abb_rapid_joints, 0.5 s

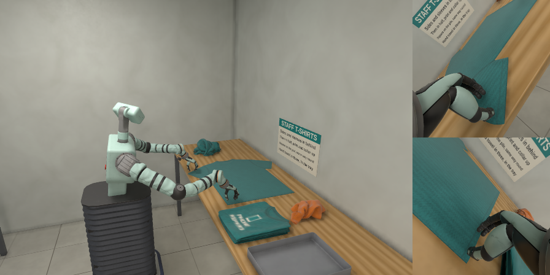R joints 58 38 -38 67 59 -72 50, 677 -240 37, 0 0 -100, 100 2 0, 34, tips 13 16 104, 17 63 106, 4 63 105. L joints 37 55 -31 105 64 -76 54, 543 262 37, 0 0 -100, -98 20 0, 31, tips 13 -19 104, 17 -62 105, 4 -62 105. Torso joints 226. Base. Camera 84 -1703 960, 27 91 -31, 96 -29 -1
T_ROB_R: MoveAbsJ [58.3,38.4,-37.5,66.9,59.0,-71.6,50.4], vmax, fine, tool0;
T_ROB_R: g_MoveTo 34.4;
T_ROB_R: Set_thumb [12.9,15.7,104.3];
T_ROB_R: Set_index [17.4,62.8,105.6];
T_ROB_R: Set_middle [3.7,62.7,105.3];
T_ROB_L: MoveAbsJ [36.9,55.4,-31.5,104.6,63.9,-75.8,54.0], vmax, fine, tool0;
T_ROB_L: g_MoveTo 30.7;
T_ROB_L: Set_thumb [13.1,-18.7,104.3];
T_ROB_L: Set_index [17.5,-61.5,105.0];
T_ROB_L: Set_middle [3.7,-62.4,105.0];
Set_torso [226.1];
Set_base [0.0,0.0,0.0];

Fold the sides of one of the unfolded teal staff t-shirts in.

T_ROB_R: MoveAbsJ [58.0,37.7,-37.8,65.5,58.1,-69.9,49.6], vmax, fine, tool0;
T_ROB_R: g_MoveTo 34.6;
T_ROB_R: Set_thumb [13.0,15.6,104.2];
T_ROB_R: Set_index [17.4,62.7,105.6];
T_ROB_R: Set_middle [3.7,63.0,105.0];
T_ROB_L: MoveAbsJ [36.2,54.7,-31.9,103.8,62.5,-74.5,53.4], vmax, fine, tool0;
T_ROB_L: g_MoveTo 34.8;
T_ROB_L: Set_thumb [13.1,-16.5,104.6];
T_ROB_L: Set_index [17.4,-62.7,105.1];
T_ROB_L: Set_middle [3.7,-63.0,105.2];
Set_base [0.1,0.1,0.0];
